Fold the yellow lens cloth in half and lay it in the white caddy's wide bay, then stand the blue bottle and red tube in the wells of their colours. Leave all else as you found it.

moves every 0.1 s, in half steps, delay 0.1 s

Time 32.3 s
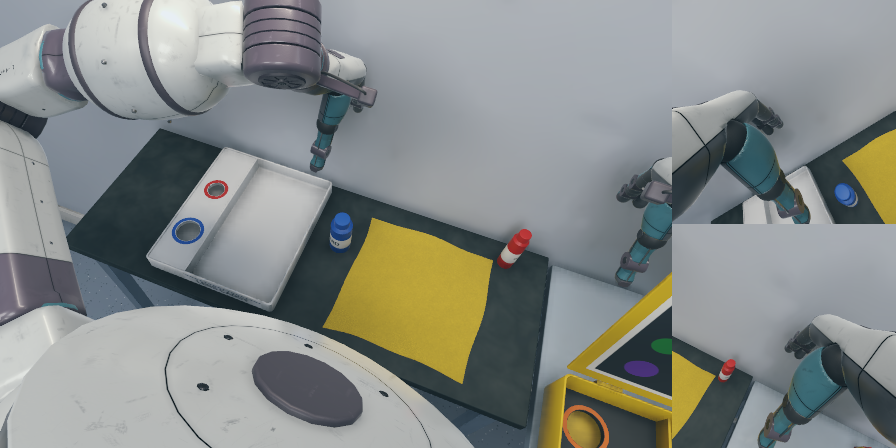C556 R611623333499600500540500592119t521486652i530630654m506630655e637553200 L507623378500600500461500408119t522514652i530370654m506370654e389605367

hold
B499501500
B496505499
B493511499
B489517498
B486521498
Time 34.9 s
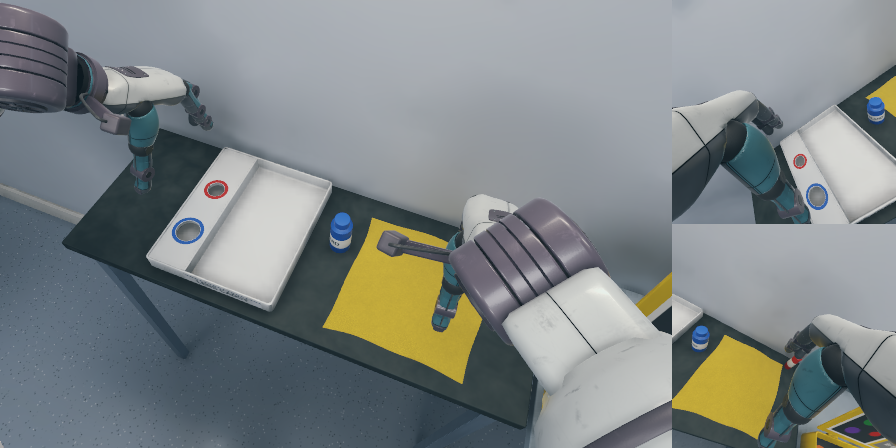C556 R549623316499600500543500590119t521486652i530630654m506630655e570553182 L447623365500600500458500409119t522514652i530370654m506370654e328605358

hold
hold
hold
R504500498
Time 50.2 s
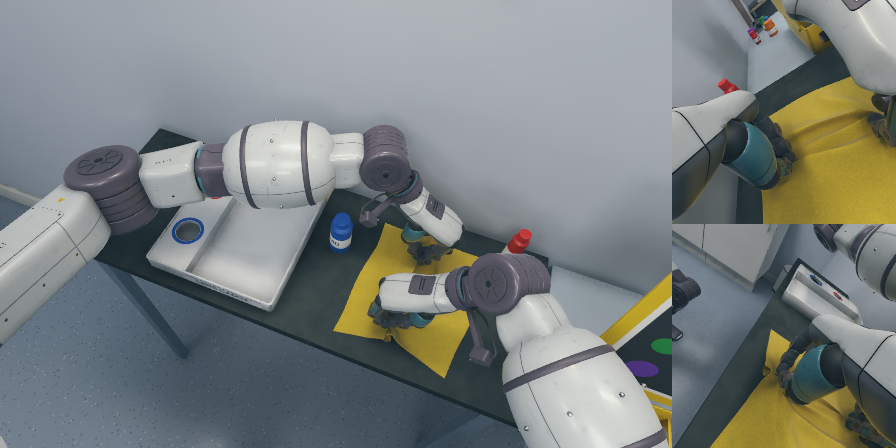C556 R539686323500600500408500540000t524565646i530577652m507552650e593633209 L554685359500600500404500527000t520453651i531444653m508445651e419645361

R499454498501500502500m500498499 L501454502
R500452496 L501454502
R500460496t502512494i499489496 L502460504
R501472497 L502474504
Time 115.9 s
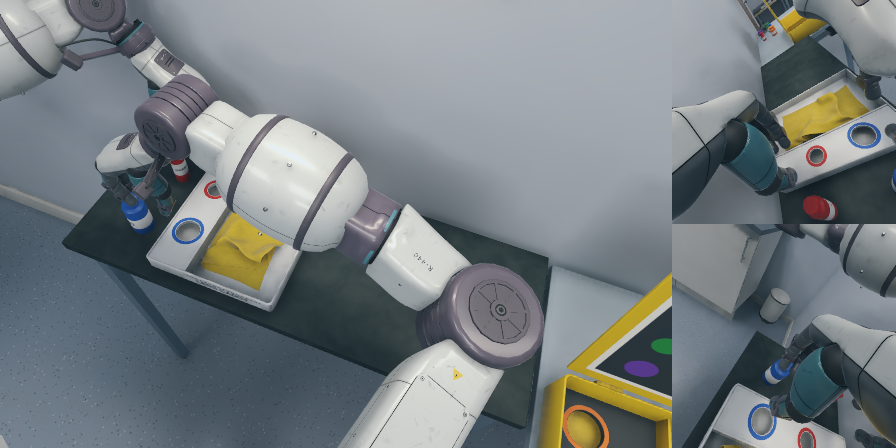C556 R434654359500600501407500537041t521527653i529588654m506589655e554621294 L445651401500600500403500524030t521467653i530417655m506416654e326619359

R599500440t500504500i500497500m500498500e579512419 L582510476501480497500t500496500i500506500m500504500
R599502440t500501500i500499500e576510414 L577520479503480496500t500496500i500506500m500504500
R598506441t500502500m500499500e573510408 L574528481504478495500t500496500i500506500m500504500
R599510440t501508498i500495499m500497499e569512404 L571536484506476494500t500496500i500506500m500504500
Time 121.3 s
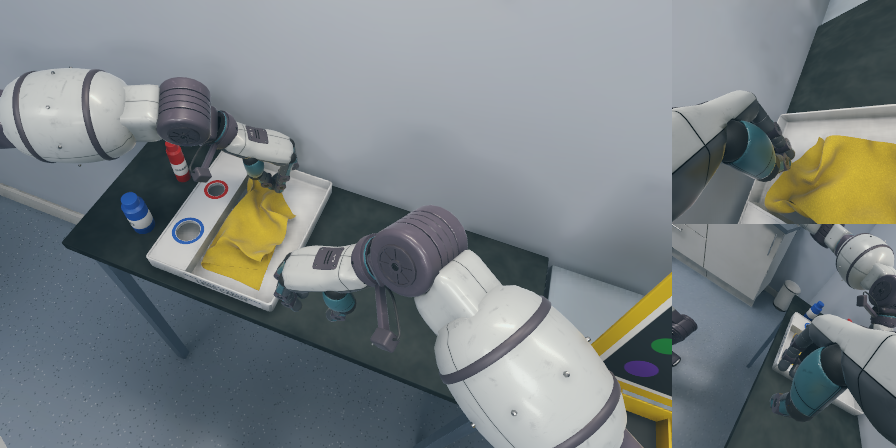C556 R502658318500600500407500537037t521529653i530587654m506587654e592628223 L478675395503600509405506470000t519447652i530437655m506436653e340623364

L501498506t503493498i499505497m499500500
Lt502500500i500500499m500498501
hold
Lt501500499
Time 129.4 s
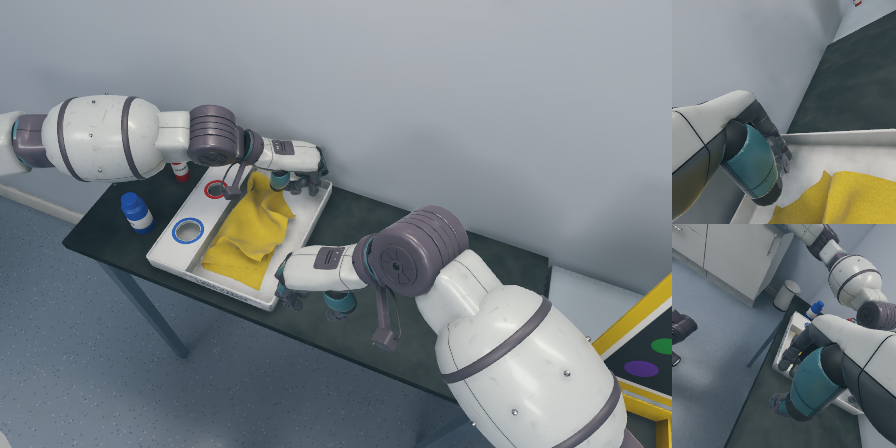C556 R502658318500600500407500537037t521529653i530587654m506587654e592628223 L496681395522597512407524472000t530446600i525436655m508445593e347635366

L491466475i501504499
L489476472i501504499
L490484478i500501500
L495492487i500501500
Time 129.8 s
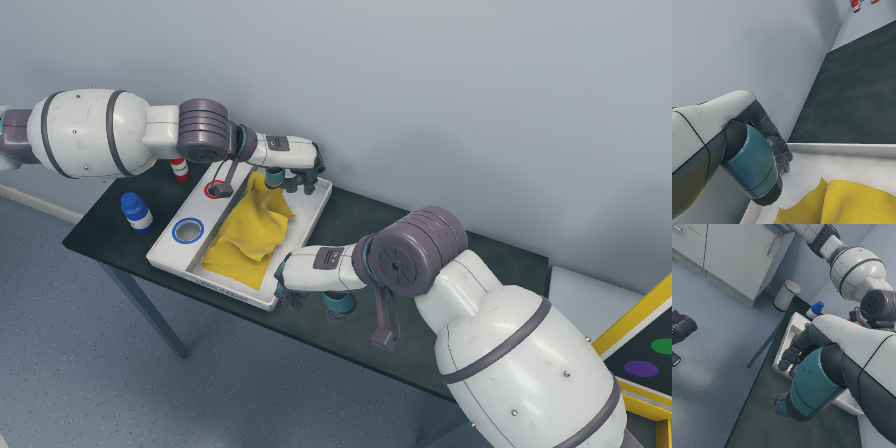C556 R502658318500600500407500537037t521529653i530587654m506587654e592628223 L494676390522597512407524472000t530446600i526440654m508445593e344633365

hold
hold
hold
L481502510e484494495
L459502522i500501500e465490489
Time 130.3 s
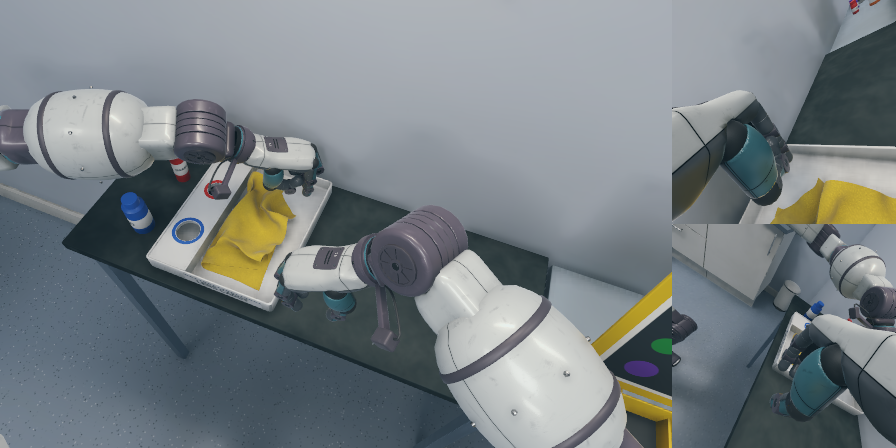C556 R502658318500600500407500537037t521529653i530587654m506587654e592628223 L493675390522597512407524472000t530446600i526440654m508445593e343632365

L433506536i499500500e442492481
L421512543i500501500e435498476
L430520538i500501500e445504478
L454522525e462504484
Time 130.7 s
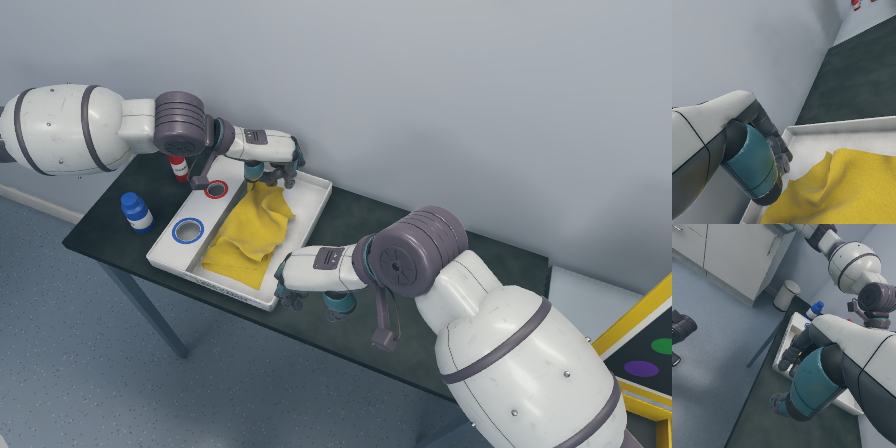C556 R502658318500600500407500537037t521529653i530587654m506587654e592628223 L480677397522597512407524472000t530446600i526440654m508445593e331632361

L479516511
hold
L500500500
hold
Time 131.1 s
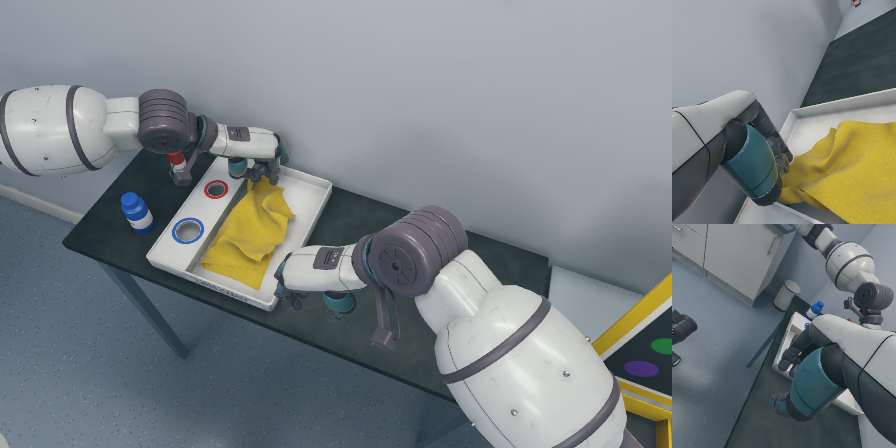C556 R502658318500600500407500537037t521529653i530587654m506587654e592628223 L475679399522597512407524472000t530446600i526441654m508445593e329632360

L500504500
L500512500
L500522500
L500524500
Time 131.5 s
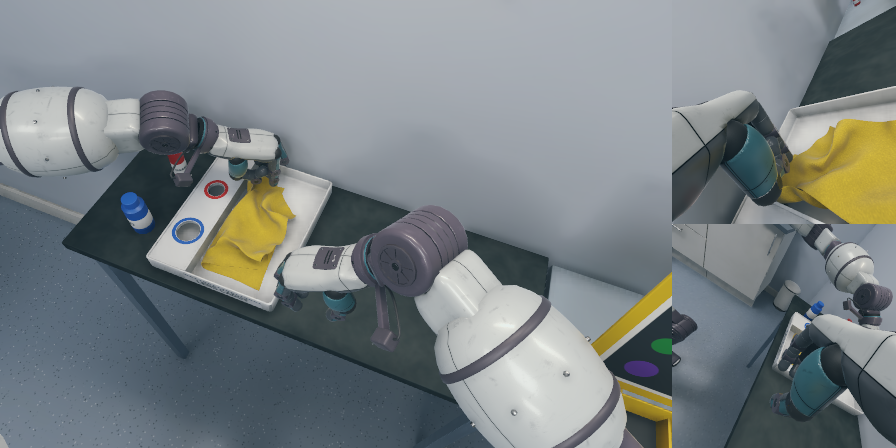C556 R502658318500600500407500537037t521529653i530587654m506587654e592628223 L475682399522597512407524472000t530446600i526441654m508445593e329633360

L498520501
L498512501
L498508501
L500506500
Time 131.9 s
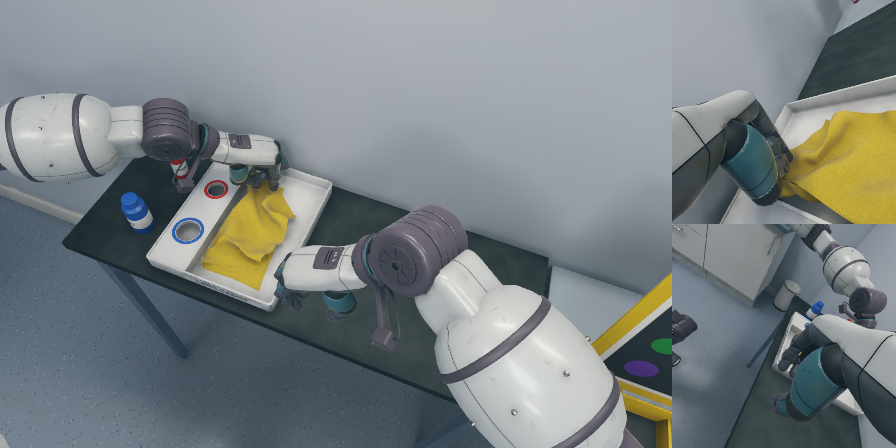C556 R502658318500600500407500537037t521529653i530587654m506587654e592628223 L475685399522597512407524472000t530446600i526441654m508445593e329634359

hold
Li500499500
L498506501
L494506497
L488504491
L483504486i500498501
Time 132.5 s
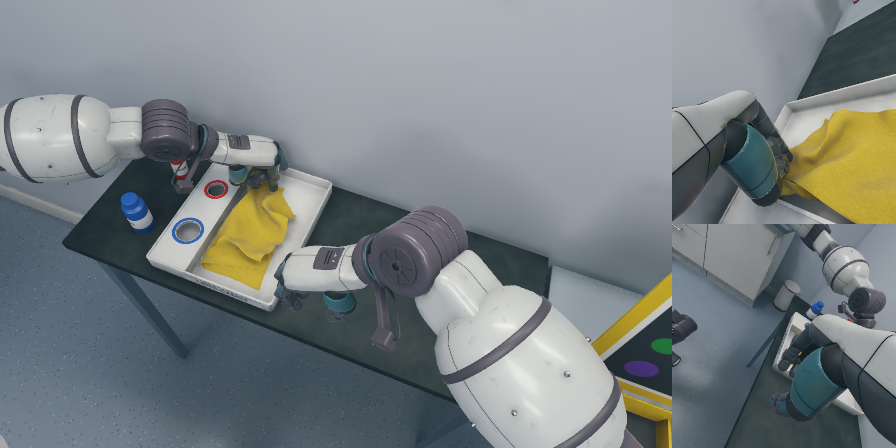C556 R502658318500600500407500537037t521529653i530587654m506587654e592628223 L475685399522597512407525472000t530446600i526440654m508445593e328634359

L483504484
L483504486i500499500
L483506486i500501499
L483506486i500502499
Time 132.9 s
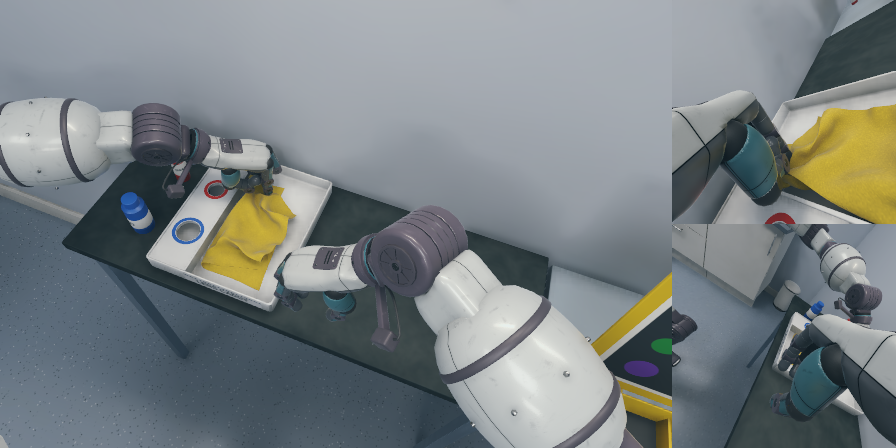C556 R502658318500600500407500537037t521529653i530587654m506587654e592628223 L471685396522597512407525472000t530446600i526439654m508445593e324635357

L483504486i499500500
L488504491
hold
Li500502499
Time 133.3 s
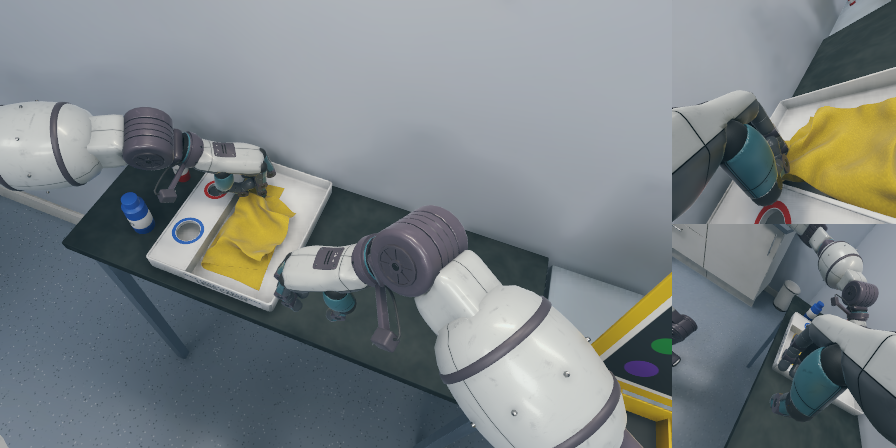C556 R502658318500600500407500537037t521529653i530587654m506587654e592628223 L469685394522597512407525472000t530446600i525438654m508445593e322635356

hold
L500498500500500500500
L500488500
L504478500
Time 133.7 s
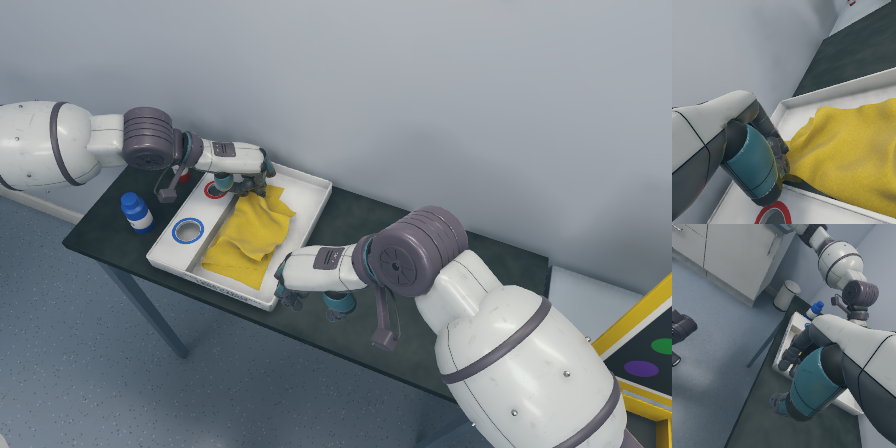C556 R502658318500600500407500537037t521529653i530587654m506587654e592628223 L469684394522597512407525472000t530446600i526441653m508445593e322634356

L526470506i500499500
L549470515
L561480517i500498501
L556492515
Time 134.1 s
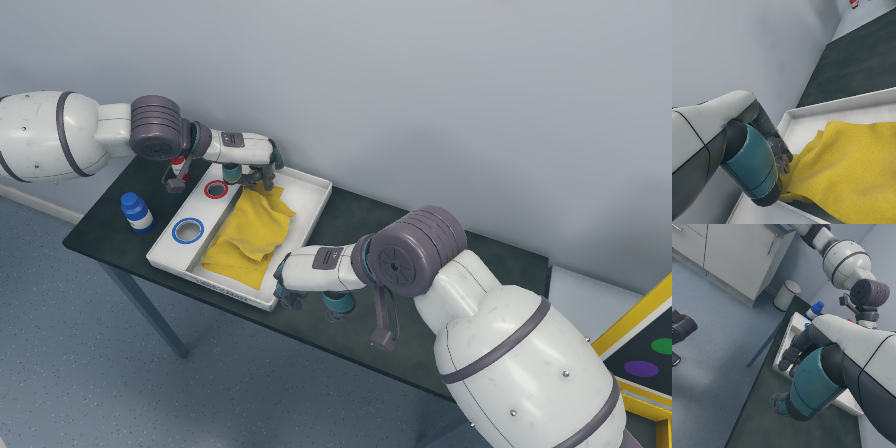C556 R502658318500600500407500537037t521529653i530587654m506587654e592628223 L477678396522597512407525472000t530446600i526441653m508445593e329633360

L533498510i500499500
L511498503500502500500
hold
L500500500500500500500
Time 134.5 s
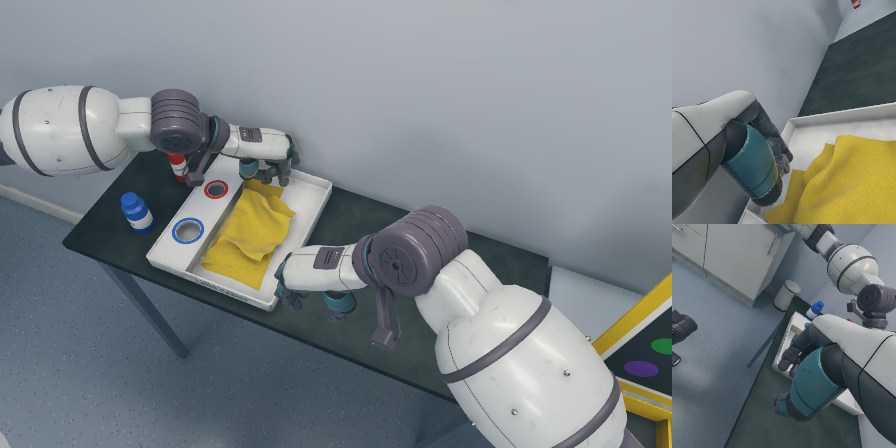C556 R502658318500600500407500537037t521529653i530587654m506587654e592628224 L481678397522597512407524473000t530446600i526441653m508445593e334634361

Li499498501
hold
L496504500i500499500
L484516504
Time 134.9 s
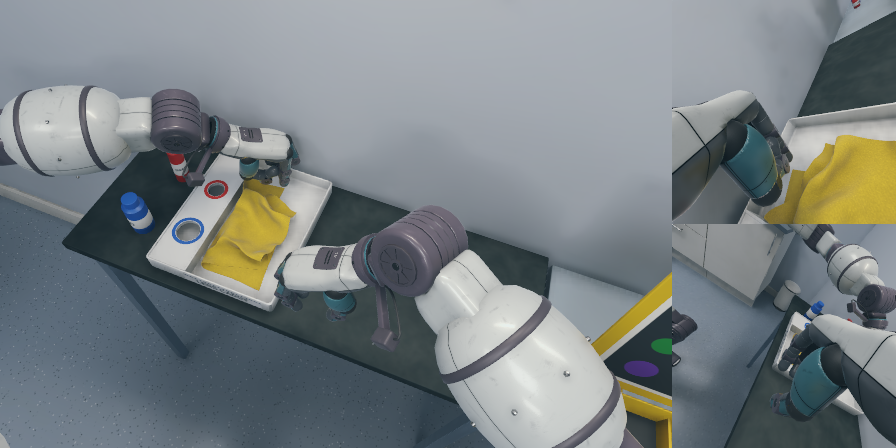C556 R502658318500600500407500537037t521529653i530587654m506587654e592628223 L481678397521597512407524472000t530446600i526440654m508445593e334634361

L474530507
L479534507
L490526503i499498501
L500518500
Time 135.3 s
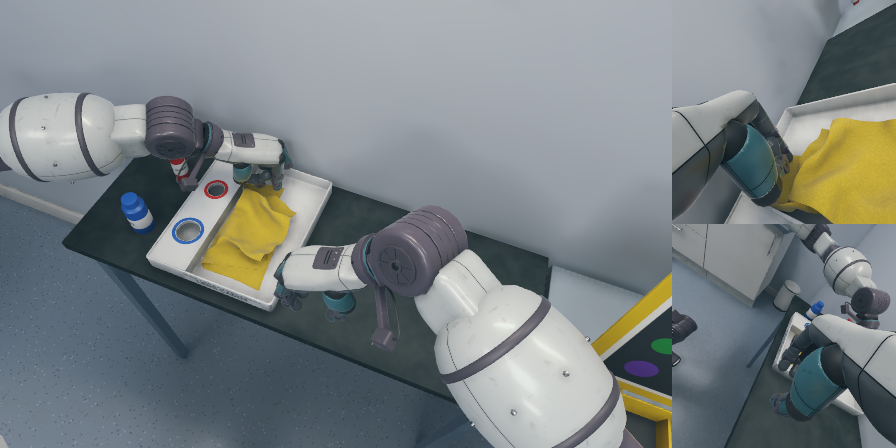C556 R502658318500600500407500537037t521529653i530587654m506587654e592628223 L477684399522597512407524472000t530446600i526441653m508445593e331636360

L500510500i500499500
L500508500
hold
L510508497i499498501
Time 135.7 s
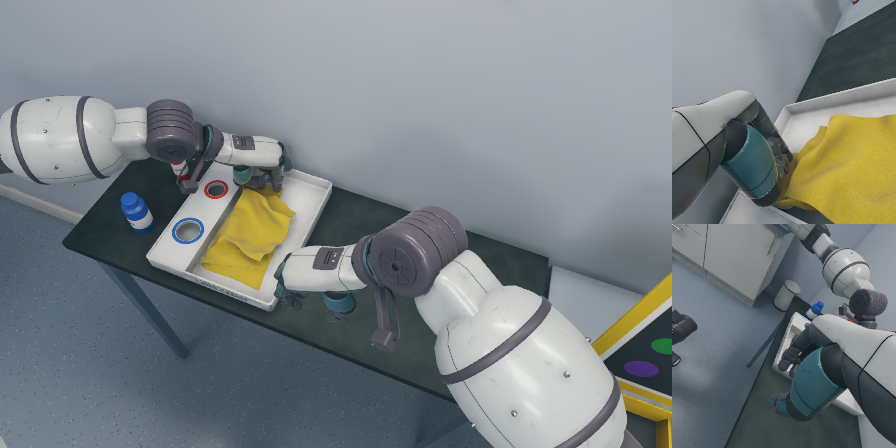C556 R502658318500600500407500537037t521529653i530587654m506587654e592628223 L477685399522597512407524472000t530447600i526441653m508445593e331637360

L518506495
L523508492
L524508494
L524508494
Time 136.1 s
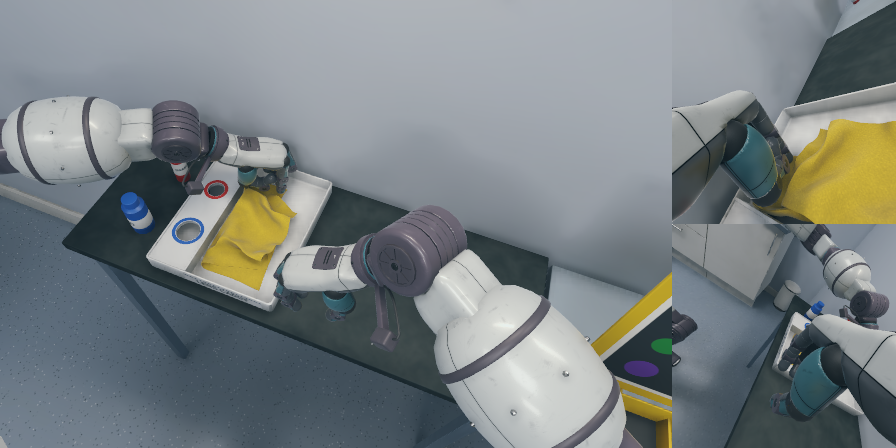C556 R502658318500600500407500537037t521529653i530587654m506587654e592628224 L480685398522597512407524472000t530447600i526442653m508445593e333637361

L526508493i499496501
L526508493
L526508493i499495502
L526508493
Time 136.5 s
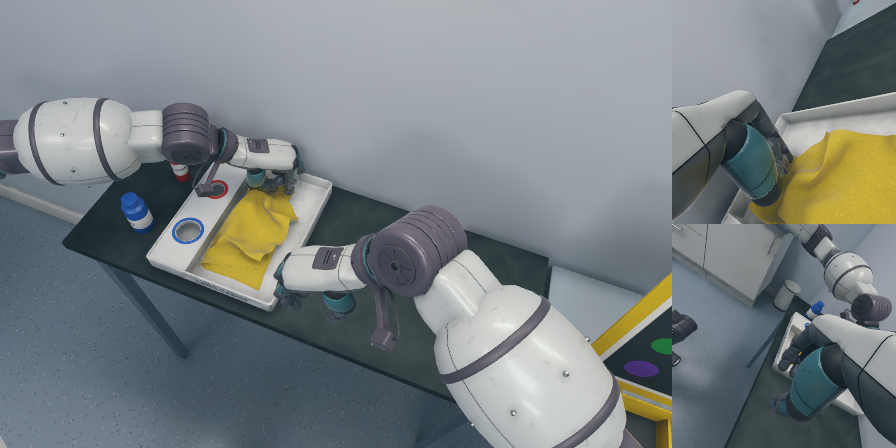C556 R502658318500600500407500537037t521529653i530587654m506587654e592628224 L485685397522597512407524472000t530447600i526442653m508445593e337638362

L525510491i499494502
L525510491i499495502
L526510493i499495501
L526510493i499494502
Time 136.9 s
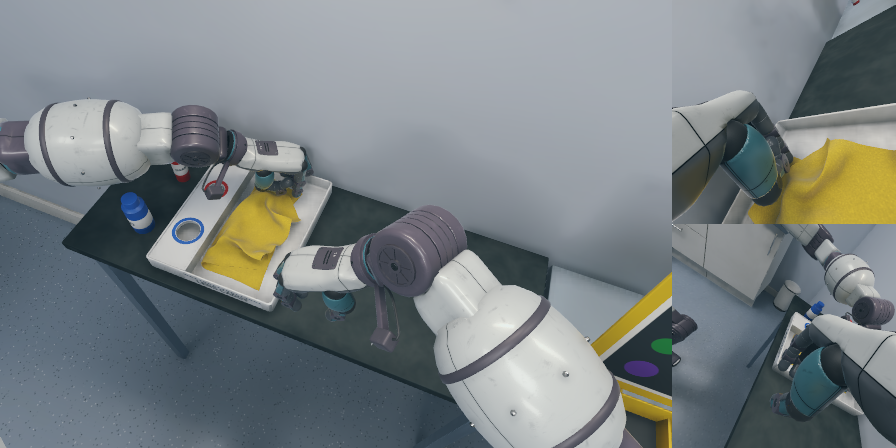C556 R502658318500600500407500537037t521529653i530587654m506587654e592628224 L489685396522597512407524472000t530446600i526444652m508445593e341639363

L526510493i498492503
Li498490504
L510510497
hold
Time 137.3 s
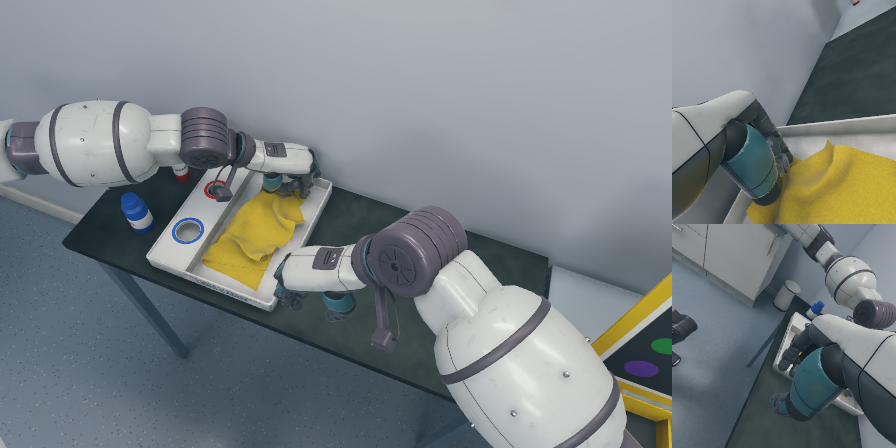C556 R502658318500600500407500537037t521529653i530587654m506587654e592628223 L492685395522597512407524472000t530446600i526442653m508445593e344639364

hold
L503496501i498492503
L504486498
L503472489i499496501
L497460477i501504499
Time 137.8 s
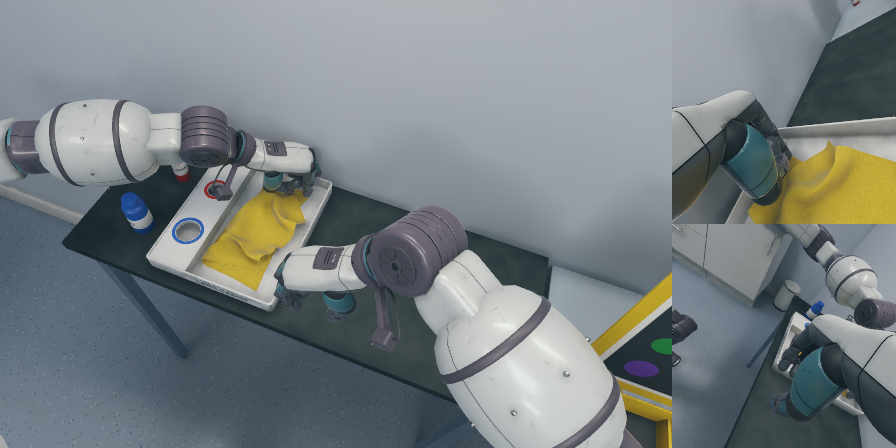C556 R502658318500600500407500537037t521529653i530587654m506587654e592628223 L493683395522597512407524472000t530446600i525435655m508445593e344639364

L492462468i501504499
L491474466
L495490478i500502499
hold
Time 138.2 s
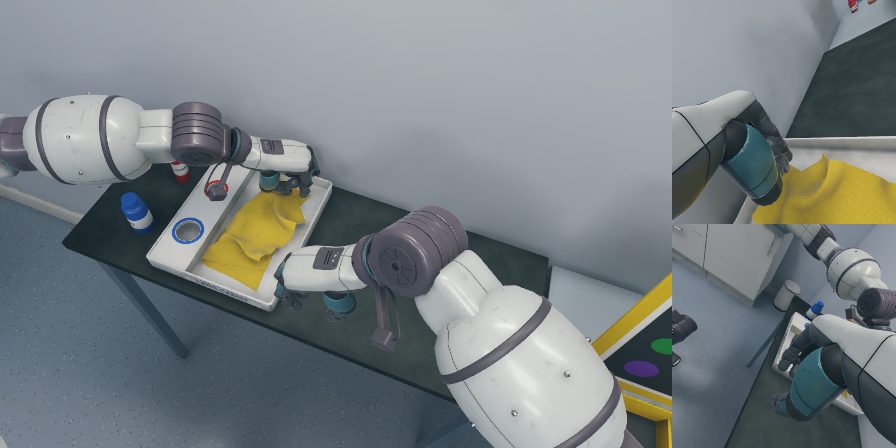C556 R502658318500600500407500537037t521529653i530587654m506587654e592628223 L491677388522597512407524472000t530446600i526439654m508445593e342637364

hold
hold
L496506493
L491512484
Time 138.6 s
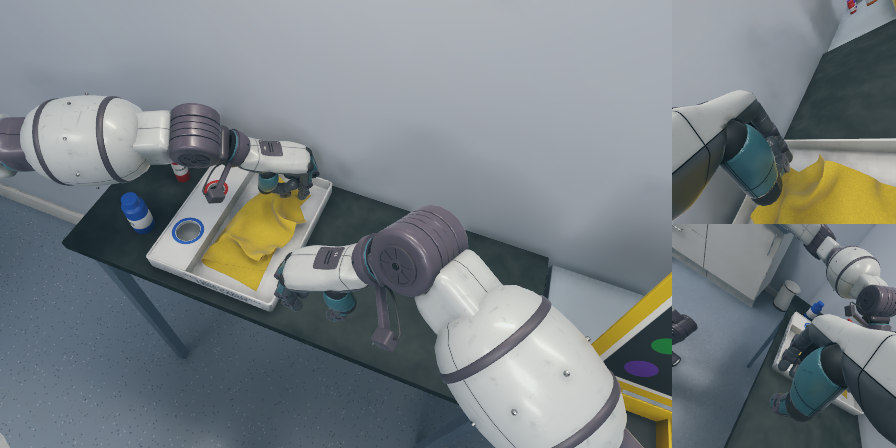C556 R502658318500600500407500537037t521529653i530587654m506587654e592628223 L491677388522597512407524472000t530446600i526441653m508445593e342637364

L491516480e486502496
L492516481
L494510489
hold
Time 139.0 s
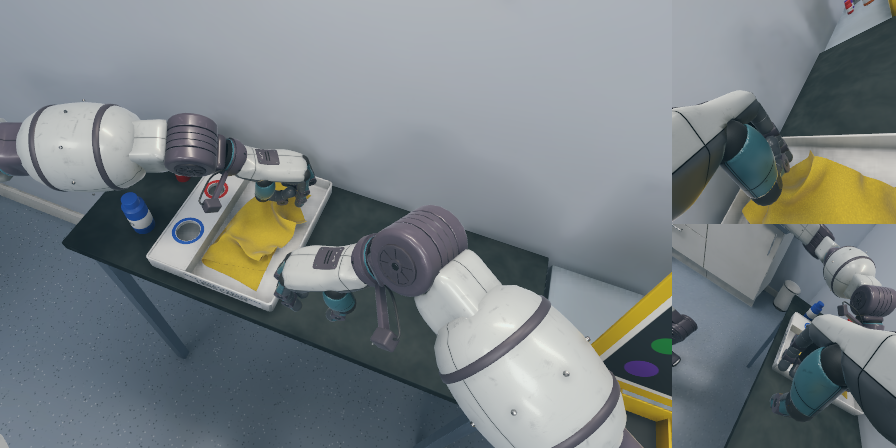C556 R502658318500600500407500537037t521529653i530587654m506587654e592628223 L489680384522597512407524472000t530446600i526441653m508445593e340638363

hold
hold
L499506498
L499516498
L499524498
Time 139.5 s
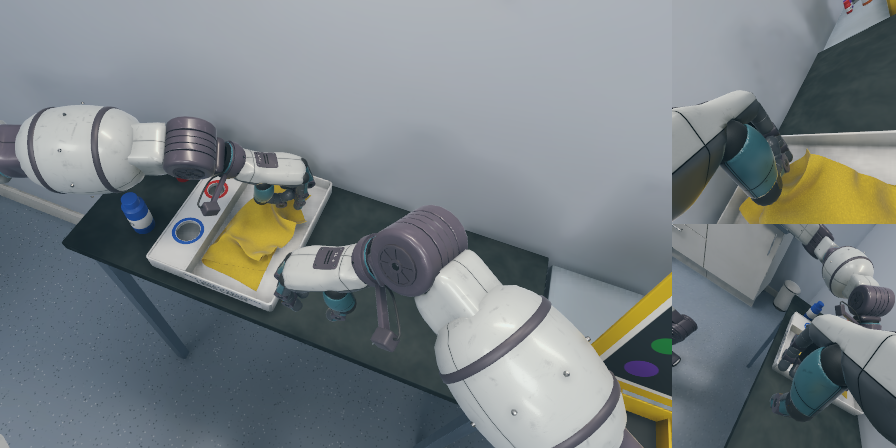C556 R502658318500600500407500537037t521529653i530587654m506587654e592628223 L489680384522597512407524472000t530446600i526441653m508445593e339638363

L500524500
L500520500
L498514501
L498510501
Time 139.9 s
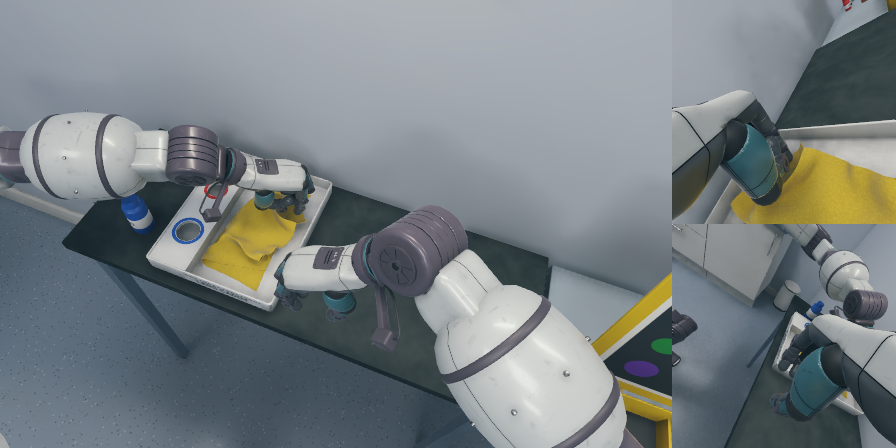C556 R502658318500600500407500537037t521529653i530587654m506587654e592628223 L489685384522597512407524472000t530446600i526441653m508445593e339641363

Li499497501
L500506504
L504506512
L506506520
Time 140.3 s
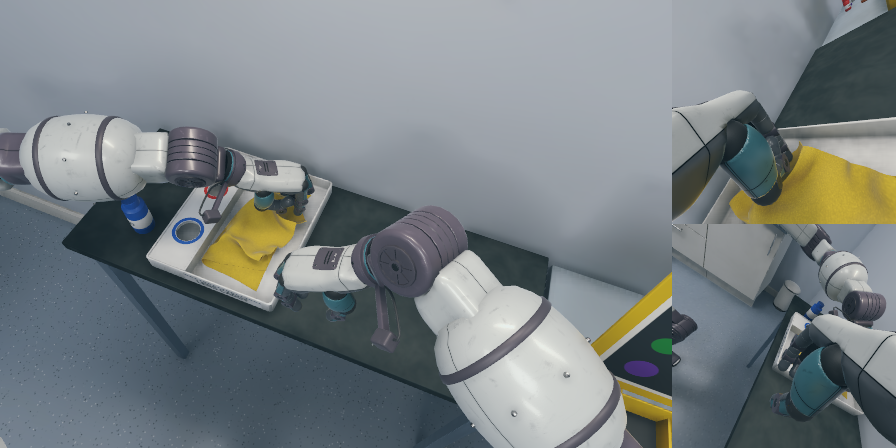C556 R502658318500600500407500537037t521529653i530587654m506587654e592628223 L489685384522597512407524472000t530446600i526440653m508445593e339641363

L508504523
L506504524i500497501
L508504523
L505504522
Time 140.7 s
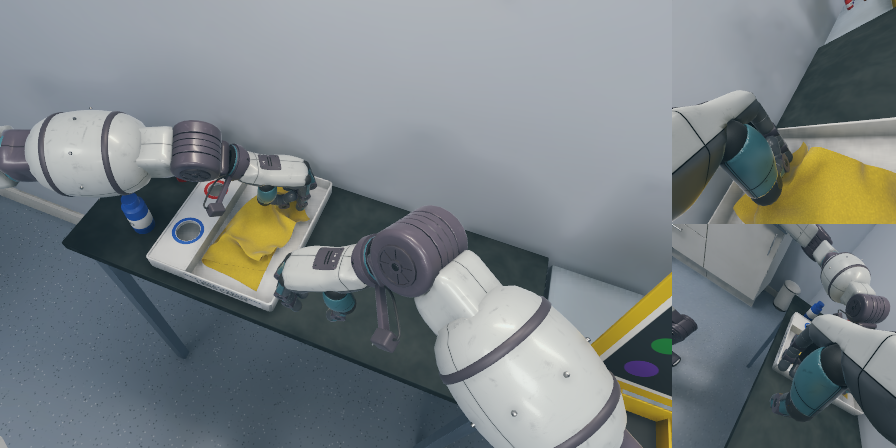C556 R502658318500600500407500537037t521529653i530587654m506587654e592628223 L490685388522597512407524472000t530446600i526441653m508445593e341641363

L503504523i499497501
L503504523i499496501
L504502525
L503502526i499496501
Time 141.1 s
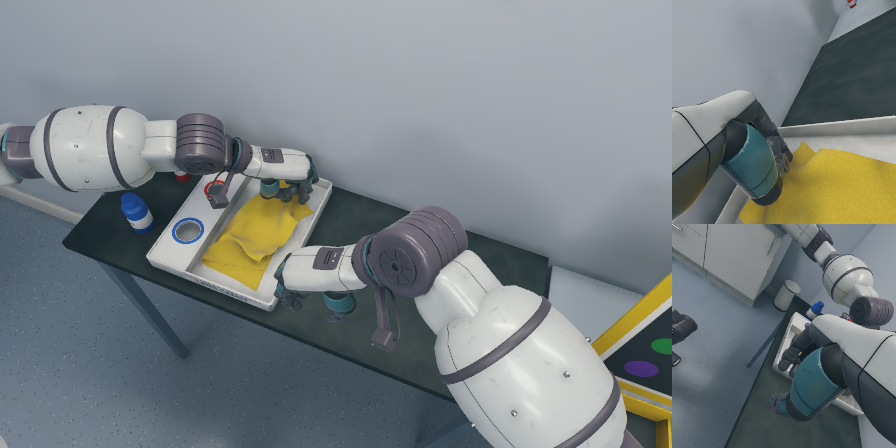C556 R502658318500600500407500537037t521529653i530587654m506587654e592628223 L491685392522597512407524472000t530446600i526440653m508445593e343640364

L502502524i500501499
L501502518i500504499
Li501505498
L500502504i500504499
